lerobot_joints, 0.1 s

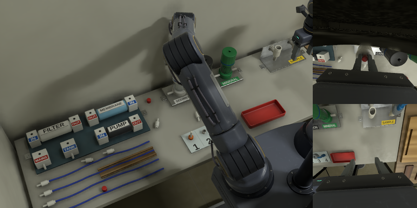R joints -41 13 -50 115 -12 55 -1, 371 -272 223, 0 0 -100, 0 -100 0, 60. L joints -2 46 13 80 -33 63 29, 550 140 163, 1 0 -100, 0 -100 0, 17. Torso joints 568. Base. Camera -337 638 1281, 55 -24 -80, -41 -91 0
{"right_j1.pos": -41.1, "right_j2.pos": 12.6, "right_j3.pos": -49.9, "right_j4.pos": 114.7, "right_j5.pos": -12.2, "right_j6.pos": 55.1, "right_j7.pos": -1.3, "right_grip.pos": 55, "left_j1.pos": -2.0, "left_j2.pos": 45.7, "left_j3.pos": 13.1, "left_j4.pos": 79.8, "left_j5.pos": -32.7, "left_j6.pos": 63.3, "left_j7.pos": 28.8, "left_grip.pos": 15, "t1.pos": 568.5, "forward.pos": 0.0, "left.pos": 0.0, "turn_left.pos": 0.0}

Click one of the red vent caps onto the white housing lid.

{"right_j1.pos": -41.3, "right_j2.pos": 12.3, "right_j3.pos": -50.0, "right_j4.pos": 114.8, "right_j5.pos": -12.5, "right_j6.pos": 55.2, "right_j7.pos": -1.0, "right_grip.pos": 55, "left_j1.pos": -2.1, "left_j2.pos": 45.6, "left_j3.pos": 13.0, "left_j4.pos": 80.0, "left_j5.pos": -32.7, "left_j6.pos": 63.7, "left_j7.pos": 28.8, "left_grip.pos": 29, "t1.pos": 568.2, "forward.pos": 0.0, "left.pos": 0.1, "turn_left.pos": 0.0}
